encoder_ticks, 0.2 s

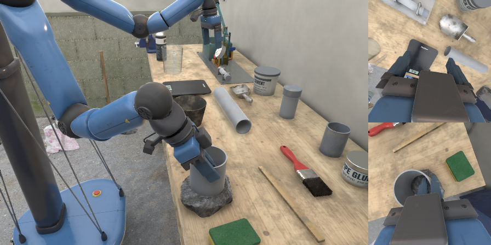R joints 45 22 101 20 -94 -28, 524 -558 111, 56 -8 -83, -18 -98 -2, 11. L joints -4 55 68 0 -115 20, 717 170 222, 15 -1 -99, 27 -96 5, 94. Torso joints 672. Camera 377 -1004 521, 15 85 -51, 98 -17 1
2563,2296,3200,2271,976,1728,11,2002,2677,2821,2050,744,2276,94,672

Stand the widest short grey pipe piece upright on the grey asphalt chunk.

2564,2295,3203,2271,976,1728,46,2002,2677,2821,2050,743,2276,94,672
